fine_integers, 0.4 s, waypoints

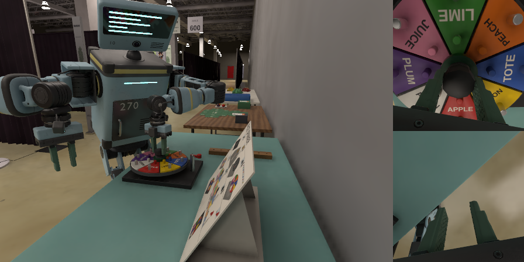R 419 -393 168, 0 0 -100, 13 -99 0, 32. L 345 -32 101, 0 0 -100, 93 38 0, 40. Base. Camera 1121 -467 433, -74 62 -27, 64 77 0
41921,-39310,16823,31342,2005,54,3245,34484,-3172,10086,17531,26021,-24,4039,0,0,0

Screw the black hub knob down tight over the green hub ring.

41938,-39320,16870,31344,2000,63,3245,34480,-3175,9982,27237,15598,-52,3050,-1,-18,2
